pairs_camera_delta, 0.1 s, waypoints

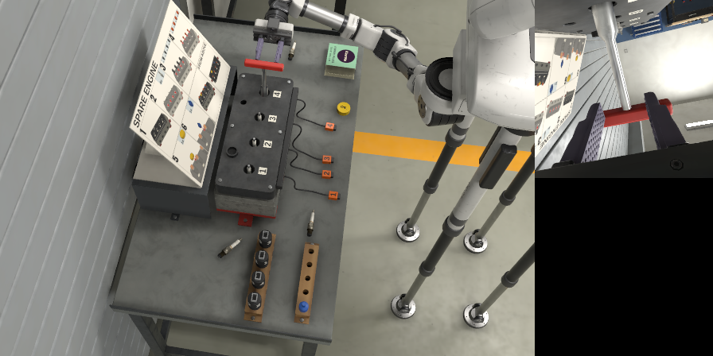R -1 -338 1811, -19 89 -41, 98 16 -9, 44. Base. Camera 1681, 0 -48 -87

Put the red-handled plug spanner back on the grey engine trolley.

position x=-2 y=+32 z=+35 rotation rx=+2.1 ry=+0.0 rz=-0.1 | base forward=+0 left=+0 turn_left=+0.0
